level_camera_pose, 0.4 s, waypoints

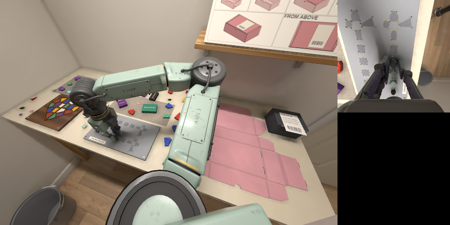R -248 471 280, 0 100 1, -31 1 -95, 22. Base. Head -11 49. Camera 1292, 0 75 66, 100 0 0
R438618320500600501469501405022 B500500500 E500500

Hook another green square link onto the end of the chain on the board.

R438618320500600500466500406019
